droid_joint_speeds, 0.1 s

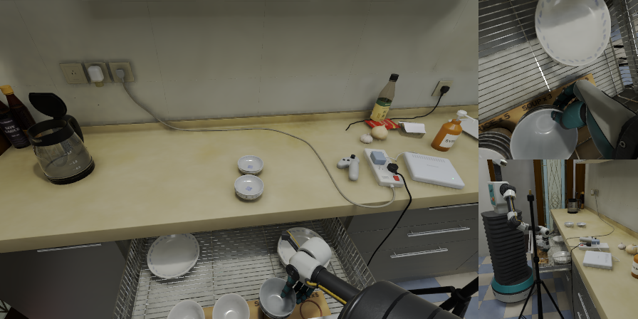R joints -22 37 95 42 -69 91, 236 -392 664, 2 68 -73, 1 -73 -68, 7, tips 16 38 124, 20 60 125, 4 59 124, -13 55 122, -28 58 110. Torso joints 373. Base. Head -38 37. Camera 69 -59 1487, 62 -49 -62, -61 -79 1

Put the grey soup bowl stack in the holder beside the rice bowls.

[0.19, -0.15, -0.49, 0.38, 0.11, -0.46, 1.00, 0.000, 0.000, 0.000, 0.000, 0.000, 0.000, 0.000, 0.000, 0.000, 0.000, 0.000, 0.000, 0.000, 0.000, 0.000, 0.000, 0.000, 0.000, 0.00, 0.00, 0.00]
